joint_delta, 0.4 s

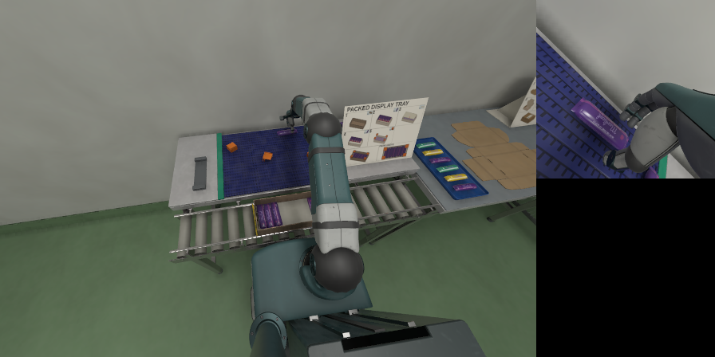R joints 6 63 55 28 -9, 808 -64 925, -6 -9 -99, 100 3 -6, 50, tips 15 14 124, 22 79 125, 4 79 125. Torso joints 670. Base. Head -7 56. Camera 11 164 1610, 56 -7 -83, -12 -99 0

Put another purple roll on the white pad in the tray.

R488536465465494500t500500500i500500500m500500500 B500500500
